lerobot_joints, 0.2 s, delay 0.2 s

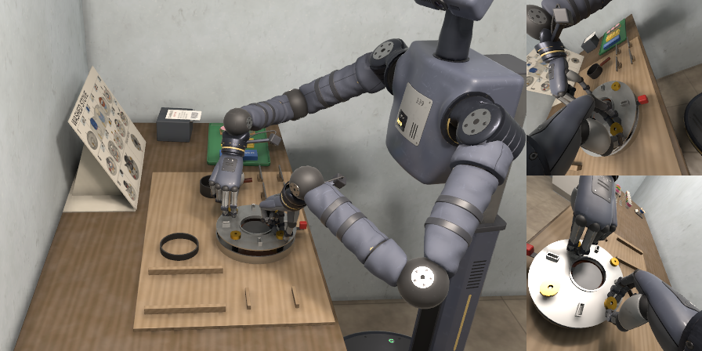R joints 46 37 -52 99 68 -66 -19, 523 -98 927, 0 -1 -100, 42 91 -1, 17, tips 13 31 124, 24 64 125, 6 62 124, -10 40 60, -21 40 54. L joints 39 32 -54 114 61 -72 -14, 425 28 927, 0 1 -100, -24 97 1, 17, tips 16 -30 124, 23 -61 125, 6 -64 124, -10 -40 59, -21 -39 53. Torso joints 756. Base. Camera 798 1145 1732, -24 -84 -48, -97 24 5
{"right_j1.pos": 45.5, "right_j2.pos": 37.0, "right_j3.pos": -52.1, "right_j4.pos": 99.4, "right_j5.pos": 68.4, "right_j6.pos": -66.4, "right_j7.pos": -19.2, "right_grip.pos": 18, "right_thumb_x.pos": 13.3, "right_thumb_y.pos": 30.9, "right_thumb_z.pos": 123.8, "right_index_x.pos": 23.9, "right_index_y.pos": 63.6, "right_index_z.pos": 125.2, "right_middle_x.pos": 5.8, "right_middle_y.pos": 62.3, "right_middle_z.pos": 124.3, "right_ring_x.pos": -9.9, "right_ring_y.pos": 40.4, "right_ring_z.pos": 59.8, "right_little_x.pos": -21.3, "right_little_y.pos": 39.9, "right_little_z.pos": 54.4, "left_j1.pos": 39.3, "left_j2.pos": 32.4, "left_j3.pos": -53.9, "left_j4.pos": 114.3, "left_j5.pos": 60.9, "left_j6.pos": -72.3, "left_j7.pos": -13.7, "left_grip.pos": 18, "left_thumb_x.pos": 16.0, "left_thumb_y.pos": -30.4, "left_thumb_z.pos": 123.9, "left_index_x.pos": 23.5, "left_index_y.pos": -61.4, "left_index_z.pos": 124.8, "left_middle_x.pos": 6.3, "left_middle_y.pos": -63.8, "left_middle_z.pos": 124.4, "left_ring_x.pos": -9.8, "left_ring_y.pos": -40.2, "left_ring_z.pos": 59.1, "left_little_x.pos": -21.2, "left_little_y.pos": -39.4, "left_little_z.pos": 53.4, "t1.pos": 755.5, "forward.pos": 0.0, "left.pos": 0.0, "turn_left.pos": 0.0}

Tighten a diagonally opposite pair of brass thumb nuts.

{"right_j1.pos": 33.7, "right_j2.pos": 28.7, "right_j3.pos": -44.4, "right_j4.pos": 112.1, "right_j5.pos": 26.2, "right_j6.pos": -81.7, "right_j7.pos": 32.9, "right_grip.pos": 3, "right_thumb_x.pos": 17.2, "right_thumb_y.pos": 38.6, "right_thumb_z.pos": 122.0, "right_index_x.pos": 23.3, "right_index_y.pos": 60.7, "right_index_z.pos": 124.1, "right_middle_x.pos": 5.8, "right_middle_y.pos": 62.3, "right_middle_z.pos": 123.3, "right_ring_x.pos": -9.8, "right_ring_y.pos": 42.1, "right_ring_z.pos": 56.0, "right_little_x.pos": -21.5, "right_little_y.pos": 41.2, "right_little_z.pos": 51.0, "left_j1.pos": 47.7, "left_j2.pos": 27.0, "left_j3.pos": -56.9, "left_j4.pos": 98.8, "left_j5.pos": 85.0, "left_j6.pos": -83.2, "left_j7.pos": -56.2, "left_grip.pos": 3, "left_thumb_x.pos": 14.1, "left_thumb_y.pos": -36.8, "left_thumb_z.pos": 122.1, "left_index_x.pos": 23.5, "left_index_y.pos": -59.4, "left_index_z.pos": 124.8, "left_middle_x.pos": 6.3, "left_middle_y.pos": -61.8, "left_middle_z.pos": 124.4, "left_ring_x.pos": -9.8, "left_ring_y.pos": -41.3, "left_ring_z.pos": 56.8, "left_little_x.pos": -21.1, "left_little_y.pos": -40.4, "left_little_z.pos": 52.0, "t1.pos": 755.2, "forward.pos": 0.0, "left.pos": 0.0, "turn_left.pos": 0.0}
